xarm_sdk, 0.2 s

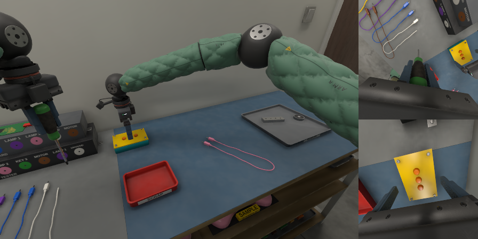R 922 91 77, 0 0 -100, 99 -15 0, 110. L 762 314 266, 0 0 -100, 55 -84 0, 29. Base. Camera 267 210 487, 74 -44 -51, -53 -85 -4
right.set_servo_cartesian([921.6, 91.5, 77.2, -179.7, -0.1, 81.6])
right.set_gripper_position(850)
left.set_servo_cartesian([762.0, 313.9, 266.0, -179.9, 0.2, 33.2])
left.set_gripper_position(226)
base.move(0.0, 0.0, 0.0)

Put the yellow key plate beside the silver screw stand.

right.set_servo_cartesian([921.9, 90.5, 52.5, -179.7, 0.0, 81.6])
left.set_servo_cartesian([762.3, 313.8, 266.0, -179.9, 0.2, 33.2])
left.set_gripper_position(80)
base.move(0.0, 0.1, 0.0)
